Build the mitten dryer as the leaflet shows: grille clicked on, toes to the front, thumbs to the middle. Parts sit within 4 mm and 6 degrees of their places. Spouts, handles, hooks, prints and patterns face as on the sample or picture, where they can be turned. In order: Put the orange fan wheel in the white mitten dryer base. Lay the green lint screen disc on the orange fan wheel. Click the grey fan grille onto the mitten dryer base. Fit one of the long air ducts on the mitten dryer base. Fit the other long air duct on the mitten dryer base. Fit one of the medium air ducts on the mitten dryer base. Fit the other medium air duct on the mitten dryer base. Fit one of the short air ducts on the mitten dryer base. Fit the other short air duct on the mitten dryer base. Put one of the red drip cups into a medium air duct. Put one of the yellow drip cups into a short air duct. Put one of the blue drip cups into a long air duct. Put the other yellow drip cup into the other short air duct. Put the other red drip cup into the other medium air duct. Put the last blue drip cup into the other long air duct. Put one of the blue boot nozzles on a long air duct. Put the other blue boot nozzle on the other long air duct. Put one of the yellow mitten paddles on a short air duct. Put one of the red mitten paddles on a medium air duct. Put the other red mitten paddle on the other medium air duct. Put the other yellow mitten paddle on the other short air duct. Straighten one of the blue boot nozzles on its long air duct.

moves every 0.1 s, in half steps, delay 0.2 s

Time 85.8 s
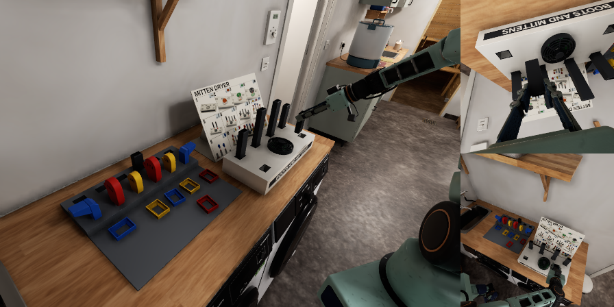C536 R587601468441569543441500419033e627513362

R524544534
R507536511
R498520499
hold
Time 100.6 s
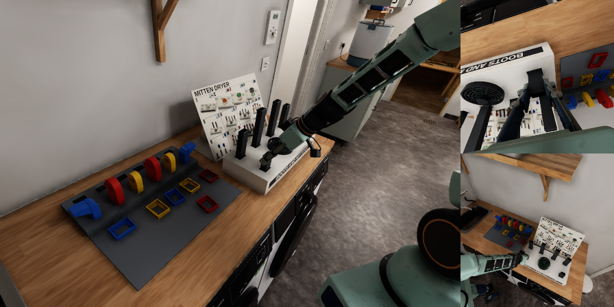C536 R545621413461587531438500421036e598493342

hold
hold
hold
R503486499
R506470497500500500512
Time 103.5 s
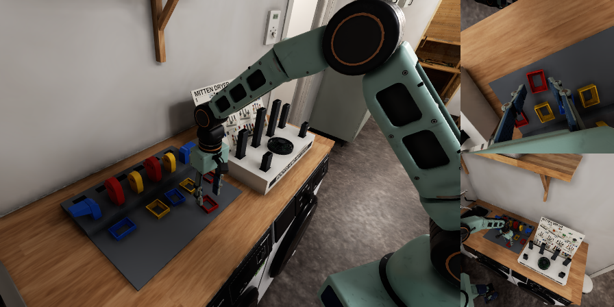C536 R495637381501600500428500431057e548512339

R500524500
R500530500
R500530500500500500485
R500522500
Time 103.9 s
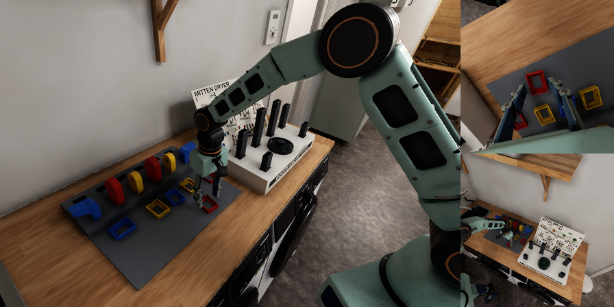C536 R495641381501600500428500431057e546514340

R500514500
hold
hold
hold
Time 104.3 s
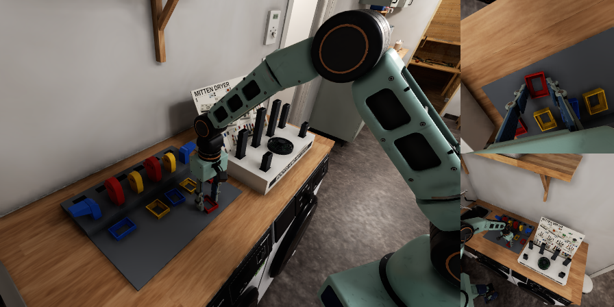C536 R495644381501600500428500431045e545515341

hold
R502488501
R503470502500502500500
R507444511500512500500
R514430524500520500500
R519432536500528500500
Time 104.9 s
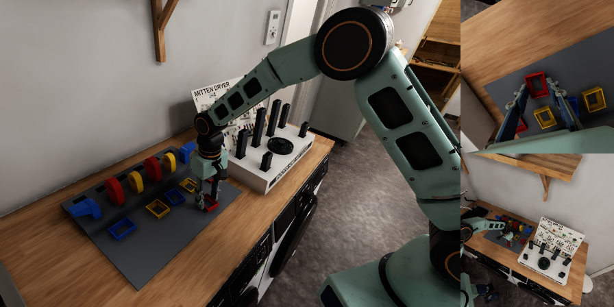C536 R495640382501600500427500432045e548512340

R522440542498534499500
R523444545498536499500
R524448543500536500500
R525450544501536498500
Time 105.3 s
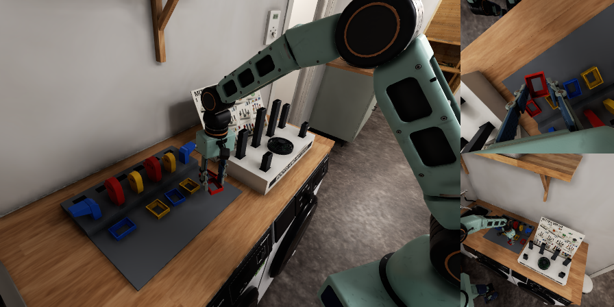C536 R499626389500600499413500450045e553508339

R524452543501536498500
R523450545500536500500
R524448543500536500500
R525450544500536500500
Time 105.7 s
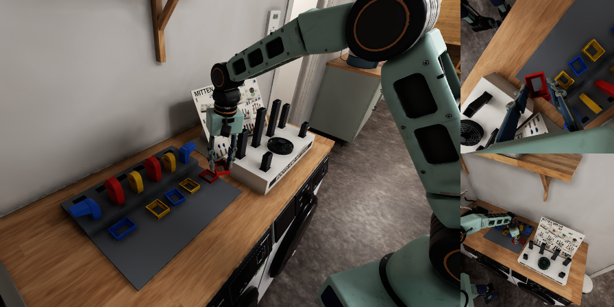C536 R504614399501600500403501476045e556506339

R524452543500536500500
R524450546500536500500
R524450546500536500500
R522452542500536500500
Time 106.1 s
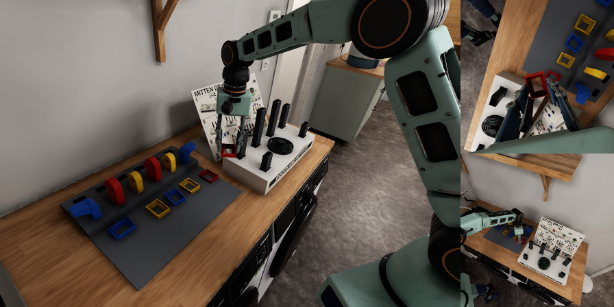C536 R510603409500600500400500503045e558505341

R524450543501538498500
R525450544500538500500
R525452544500536500500
R525462544500536500500
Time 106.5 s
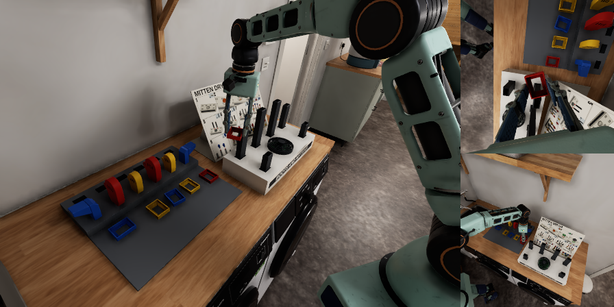C536 R515592418501600500405501531045e559507345

R522476542500534500500
R518508538500530500500
R515538530500524500500
R509548517500514500500
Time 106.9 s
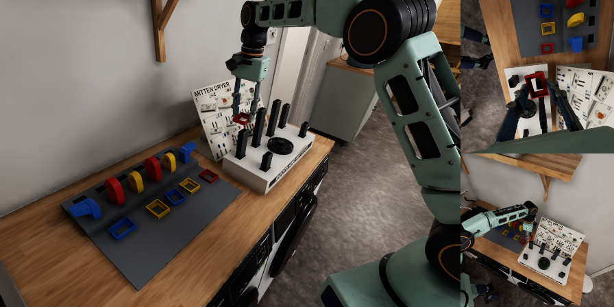C536 R521586428500600499418501557045e559511350

R503538506
R500520500
hold
hold
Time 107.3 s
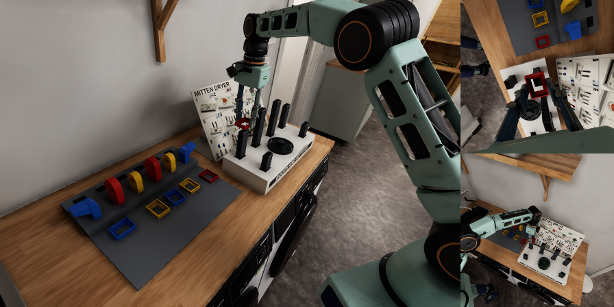C536 R522594431500600499421501562045e558513352

hold
R501510498
R501520498
R500524500
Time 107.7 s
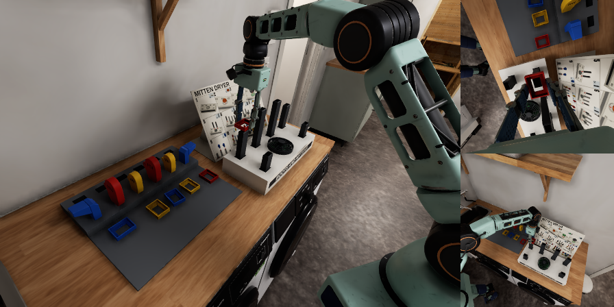C536 R522594430500600499421500562045e558513352

R500524500
R500530500500502500500
R500538500
R500552500
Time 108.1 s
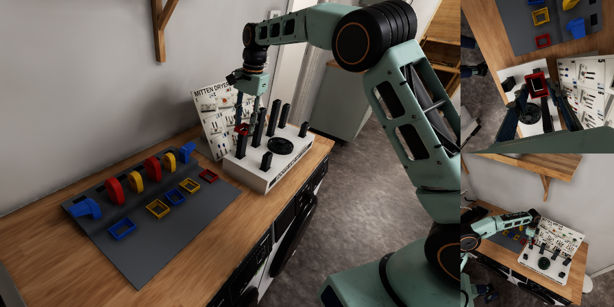C536 R522600430500600499421501562045e558514352

R500566500
R499574502
R500574500e481524510
R500560500
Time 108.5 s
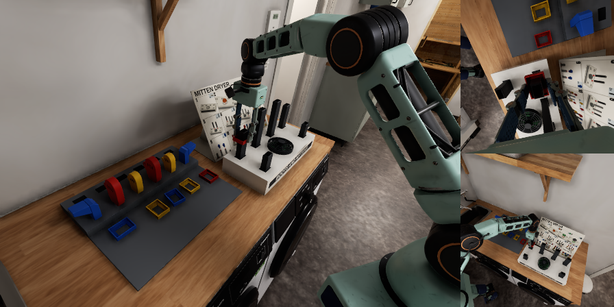C536 R522614430500600499422501562045e555517355

R500546500
R500534500
R500526500
R500514500
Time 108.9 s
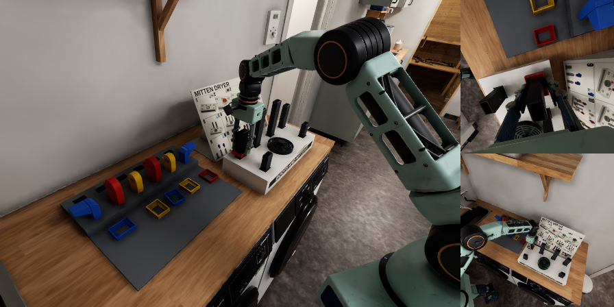C536 R522625430500600499422501562045e553521356

hold
hold
R500500500500500500515
hold
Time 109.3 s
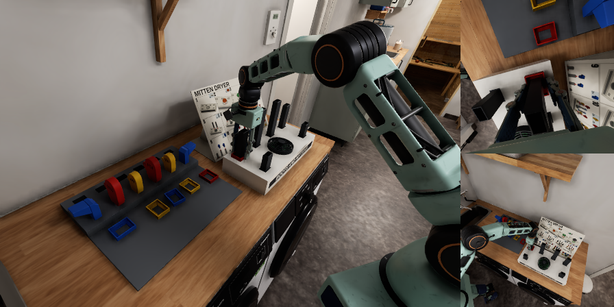C536 R522627430500600499422501562045e553521357

hold
hold
hold
hold
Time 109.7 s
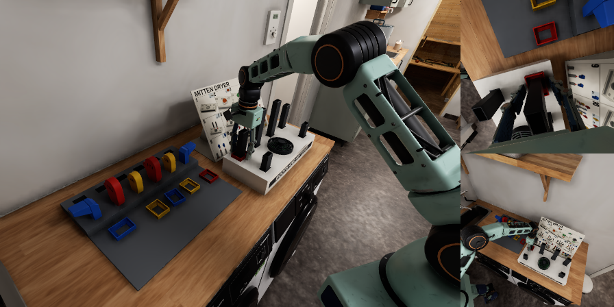C536 R522627430500600499422500562060e553521357

hold
R500484500
R500466500
R500446500
R500434500
R502428501
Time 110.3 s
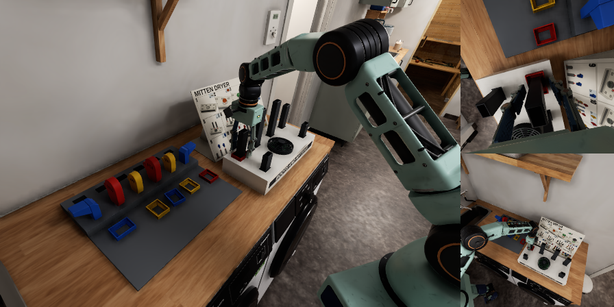C536 R522622430500600500422500562060e554519355

R502426501
R500428500
R497428498500500500516
R483438486
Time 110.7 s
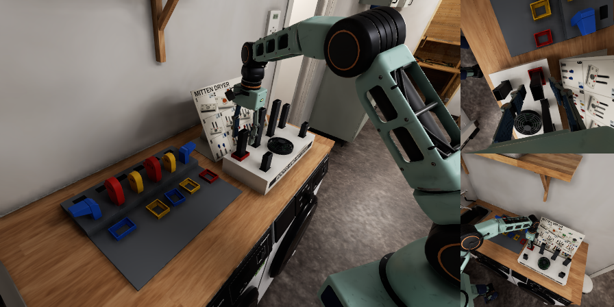C536 R522606430500600500422500562060e557514352

R465452468
R444490452
R433526441
R427544435498498499500
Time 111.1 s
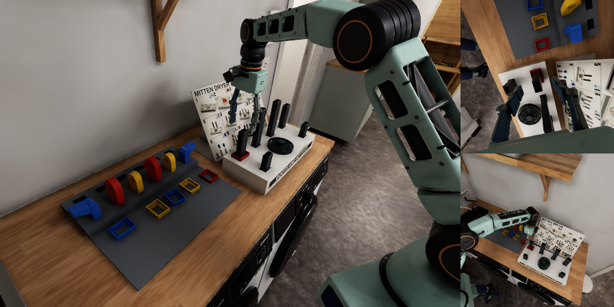C536 R517594426500600500422500562076e556511348

R425544434
R427544435
R425546434
R427544435
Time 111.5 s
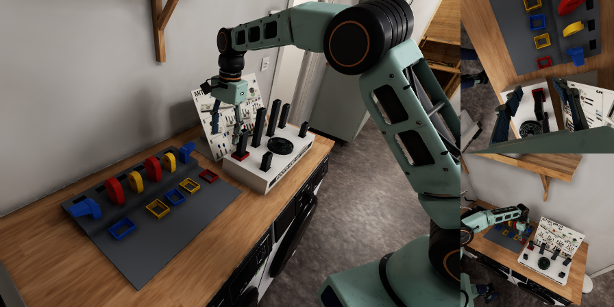C536 R499604410501600499421501562076e548513342

R428544436502498501500
R428544436
R426544432
R425542434
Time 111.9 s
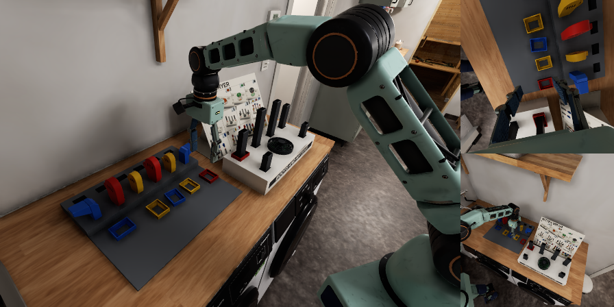C536 R485613398501600500421500561076e540517336

R428542436
R430544437500498500500
R431546440
R439552446
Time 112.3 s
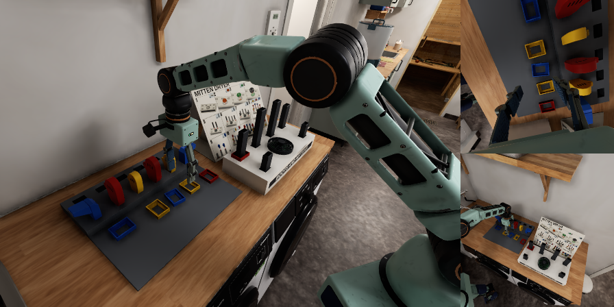C536 R469622384501600500421501561076e532525331

R453558457
R473550475
R487538490
R498520499
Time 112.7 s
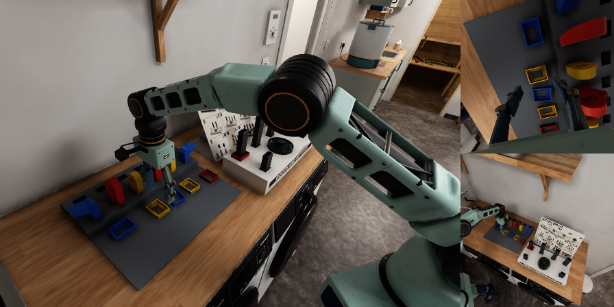C536 R457634374501600500420501560076e525534329

hold
hold
hold
R499512502
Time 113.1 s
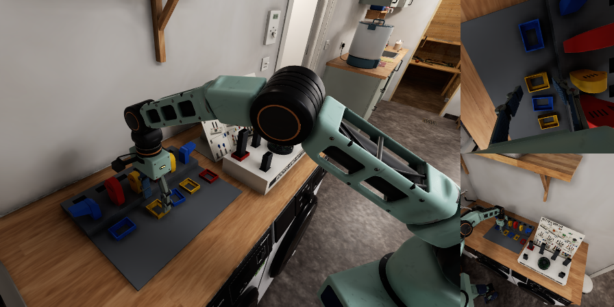C536 R456637373501600500420500560076e524535329

R500524500
R500530500
R500530500500500500480
R500522500
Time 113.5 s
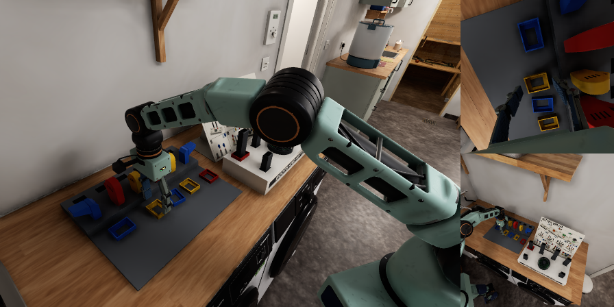C536 R456641373501600500420500560076e523537329

R500512500
hold
hold
hold
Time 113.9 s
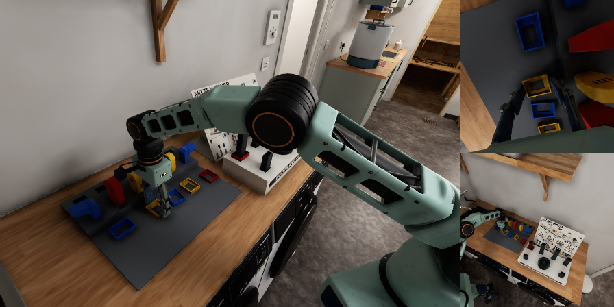C536 R456645373501600500420500560059e523539330

hold
R502488501
R505470503500498500500
R520448509500490500500
R537440516500482500500
R554446526500472500500e536440502
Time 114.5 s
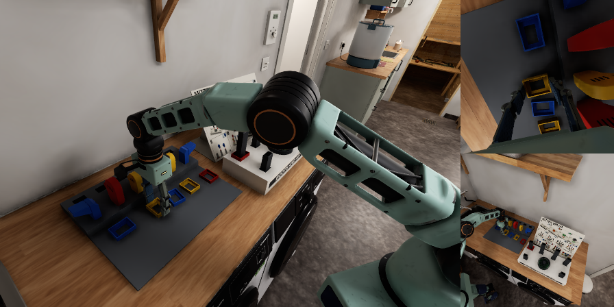C536 R457640374501600500419500559059e525534329

R564458532500466500500
R570466535500464500500
R572468535498464499500
R571470534499464497500
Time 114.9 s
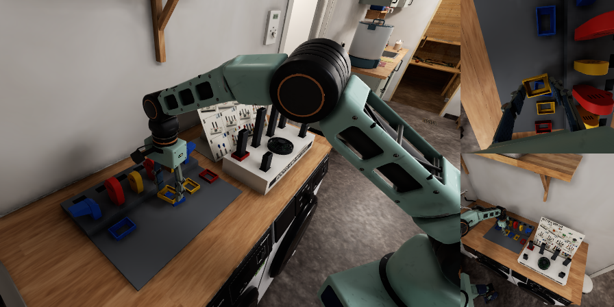C536 R469630380500600501408500540059e534521331

R570470535501464498500
R571468534500464500500
R571468534498464499500
R570470535499464497500
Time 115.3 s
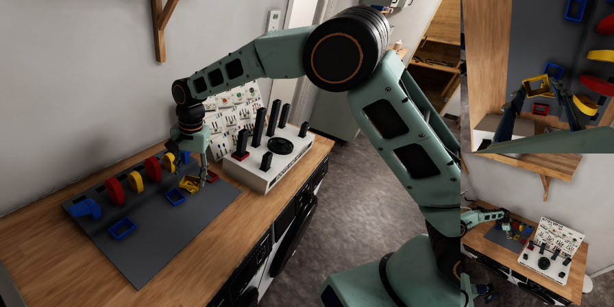C536 R485623387500600500401500513059e545512334

R571470534501464498500
R572468535500466500500
R571468534500464500500
R571470536499464497500
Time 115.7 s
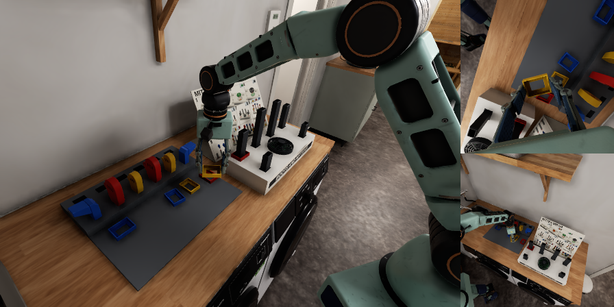C536 R500616394500600500401500486059e555505337

R570470535499464497500
R571470534500464500500
R571470534500464500500
R571468534501464498500
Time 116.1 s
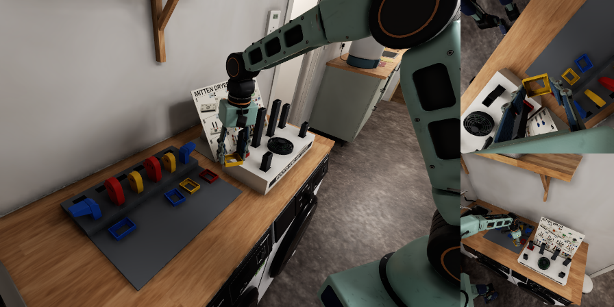C536 R516609401500600500408500460059e565500339

R570470535501466498500
R571472534498466499500
R571476534498464499500
R561496530501468498500
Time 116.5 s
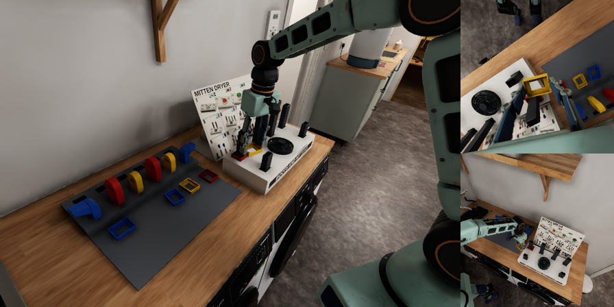C536 R533602409500600500424500435059e574497340

R551518524501474498500
R529534514
R510534506500496500500
R500522500
